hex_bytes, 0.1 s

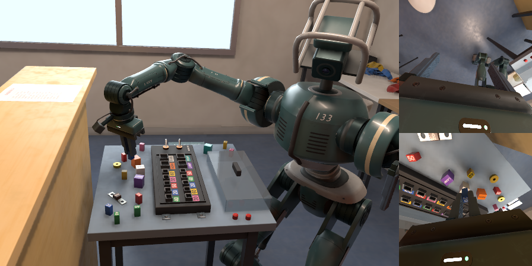R -187 512 967, 11 98 18, -85 0 52, 13. L 411 359 483, 0 100 0, -66 0 75, 110. Base. Camera 620, 3 41 91, 100 -6 0

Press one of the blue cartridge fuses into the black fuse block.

7FF7AB8008308038E6FFF800800800800800800000800800800
